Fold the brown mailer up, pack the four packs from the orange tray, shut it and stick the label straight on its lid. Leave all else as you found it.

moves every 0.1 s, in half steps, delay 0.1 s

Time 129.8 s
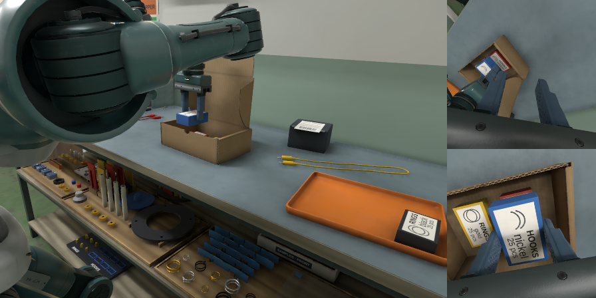C520 R479555465500600500423500563054e508494396 L438511495527594479502522598040e358482479

R501540501500500500514
R500522500
hold
hold
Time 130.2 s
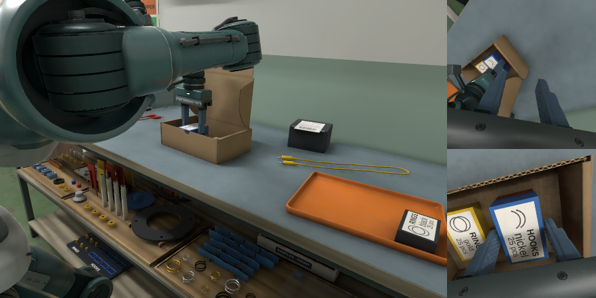C520 R479564465500600500423500563064e508499397 L438511496526594478502522598040e358482479

R499492499
R493448490
R489408476500502500500e509440481
R503414442501508499500
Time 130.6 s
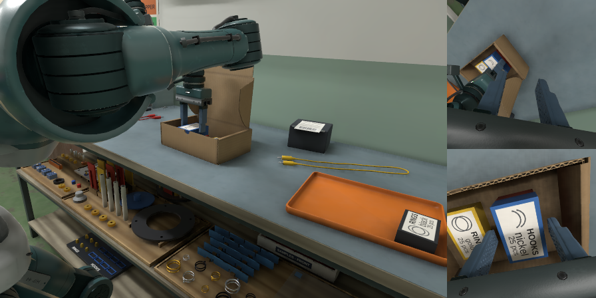C520 R479561465500600499423500563068e508497396 L438512496526594478502522598040e358482479

R526452409500516500500
R555480393499522501500
R574490393499524501500
R581494395500526500500
